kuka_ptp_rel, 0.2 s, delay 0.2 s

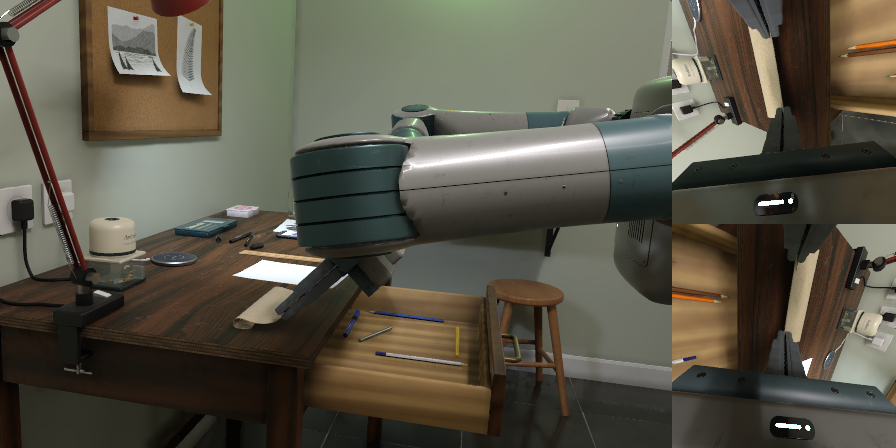R joints 92 22 -107 125 39 -89 19, 618 -44 783, 69 1 -72, 72 0 69, 2. L joints 84 30 -98 128 35 -92 10, 618 89 782, 69 0 -72, -72 0 -69, 2. Torso joints 540. Base. Camera 363 920 1072, 21 -96 -18, -97 -22 5

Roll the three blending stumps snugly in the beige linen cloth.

R: PTP_REL {A1 0.26, A2 -0.27, A3 -0.37, A4 1.25, A5 -1.34, A6 -1.31, A7 0.81}
R: GRIP(19.3)
L: PTP_REL {A1 0.16, A2 -0.17, A3 -0.05, A4 1.14, A5 -0.90, A6 -1.23, A7 0.70}
L: GRIP(20.9)
